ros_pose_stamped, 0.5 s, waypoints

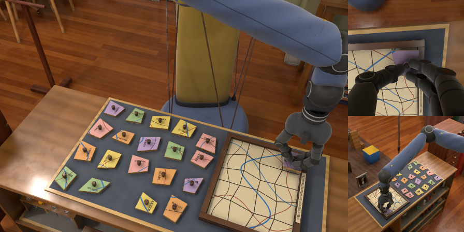R 781 159 863, 0 1 -100, 47 88 0, 3, tips 0 -14 176, 15 14 178, -15 10 177. Base. Camera 1330 -193 1646, -68 1 -74, 1 100 0
pose: {position: {x: 0.7808, y: 0.1594, z: 0.8633}, orientation: {x: -0.242, y: -0.970, z: -0.003, w: 0.002}}
gripper: {position: 0.0027}
thumb: {thumb_x: 0.0000, thumb_y: -0.0136, thumb_z: 0.1762}
index: {index_x: 0.0152, index_y: 0.0136, index_z: 0.1780}
middle: {middle_x: -0.0152, middle_y: 0.0096, middle_z: 0.1770}
base: {forward: 0.0000, left: 0.0000, turn_left: 0.000}

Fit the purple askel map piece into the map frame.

pose: {position: {x: 0.7788, y: 0.1587, z: 0.8542}, orientation: {x: -0.221, y: -0.975, z: 0.001, w: 0.001}}
gripper: {position: 0.0000}
thumb: {thumb_x: 0.0000, thumb_y: -0.0111, thumb_z: 0.1752}
index: {index_x: 0.0152, index_y: 0.0090, index_z: 0.1762}
middle: {middle_x: -0.0152, middle_y: 0.0105, middle_z: 0.1770}
base: {forward: 0.0001, left: 0.0001, turn_left: 0.000}
